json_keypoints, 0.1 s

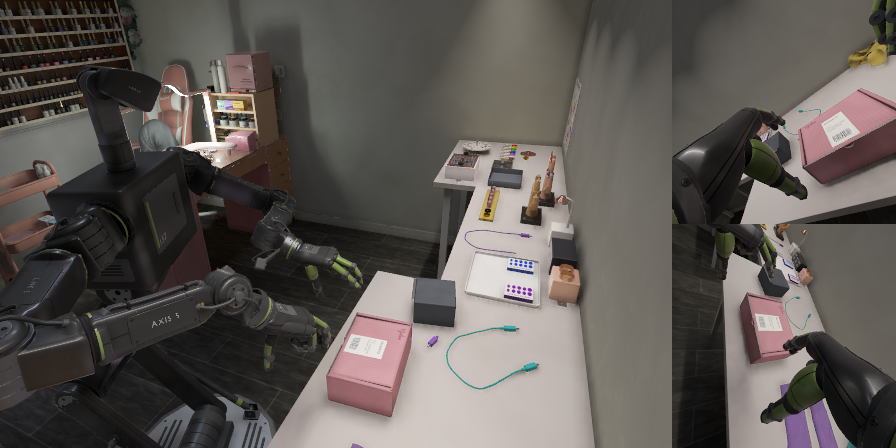R 437 -260 191, 3 -3 -100, 84 54 1, 96, tips 15 -10 123, 24 104 125, 7 104 126, -10 40 66, -21 39 60. L 502 -20 169, 46 -7 -88, -86 21 -47, 96, tips 15 10 124, 24 -104 125, 6 -104 125, -10 -40 66, -21 -39 60. Base. Camera 587 -840 774, -9 88 -46, 100 7 -5
{"right": {"points": [434.2, -256.5, 310.8, 388.5, -290.9, 190.4, 486.1, -228.2, 191.3], "thumb": [15.0, -10.3, 123.4], "index": [23.6, 103.9, 124.7], "middle": [6.7, 104.4, 125.5], "ring": [-9.8, 40.0, 65.8], "little": [-21.3, 39.5, 59.6]}, "left": {"points": [446.4, -12.1, 274.7, 452.3, -7.9, 141.6, 551.9, -32.6, 195.7], "thumb": [15.2, 10.2, 123.7], "index": [24.2, -103.5, 124.7], "middle": [5.9, -104.4, 125.0], "ring": [-10.1, -39.9, 66.3], "little": [-21.5, -39.2, 59.7]}, "base": [0.0, 0.0, 0.000]}

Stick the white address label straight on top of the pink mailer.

{"right": {"points": [427.9, -263.2, 311.2, 381.1, -295.0, 190.5, 482.1, -238.0, 192.1], "thumb": [15.1, -9.9, 123.4], "index": [23.6, 104.1, 124.6], "middle": [6.6, 104.9, 125.1], "ring": [-9.8, 40.0, 65.6], "little": [-20.7, 39.5, 60.1]}, "left": {"points": [459.6, 6.2, 287.6, 454.8, 13.5, 154.6, 558.4, -12.4, 200.1], "thumb": [15.2, 10.5, 123.7], "index": [24.1, -103.9, 124.5], "middle": [5.9, -104.6, 124.9], "ring": [-10.1, -39.8, 66.3], "little": [-20.9, -39.4, 59.2]}, "base": [0.1, -0.2, 0.000]}
